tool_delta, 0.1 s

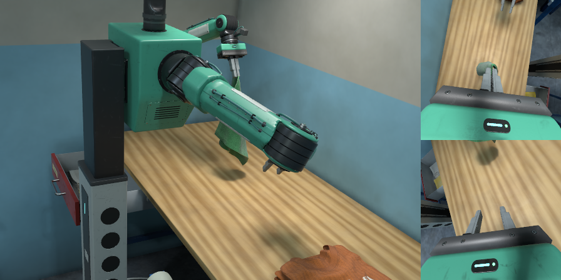R 257 690 1485, -30 77 56, 95 22 20, 42. L 130 457 1849, 23 87 -44, -89 0 -46, 3. Base. Camera 1696, 2 37 93, 100 -6 0

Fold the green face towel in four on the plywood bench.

R500500500 L500500499500500500498 B475493501
